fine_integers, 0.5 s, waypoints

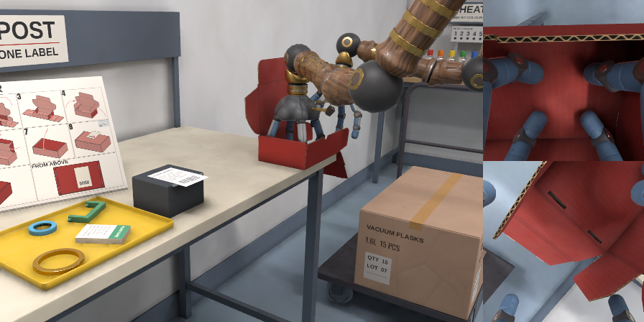R 646 -233 911, 6 35 -94, 100 -1 6, 182, tips 0 -101 179, 101 0 179, 0 101 179, -100 0 179. L 645 -23 869, 0 0 -100, -70 72 0, 66, tips 0 43 177, 43 0 177, 0 -42 177, -43 0 177. Base. Camera -37 1197 1264, 56 -78 -29, -81 -59 0
64565,-23250,91056,-20499,-20515,-4278,18206,0,-10096,17921,10060,-20,17865,13,10071,17909,-10001,-27,17927,64539,-2309,86875,-11854,29093,50,6588,0,4303,17672,4267,29,17654,-6,-4245,17651,-4272,-6,17664,0,0,0

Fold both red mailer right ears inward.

65135,-23758,91191,-20124,-20596,-4381,15880,0,-8858,17927,8734,-20,17869,13,8870,17913,-8824,-27,17929,64389,-2259,86155,-11867,29082,-66,9979,0,5861,18036,5813,-64,18054,-7,-6113,18071,-5775,-7,18070,-8,-1,2
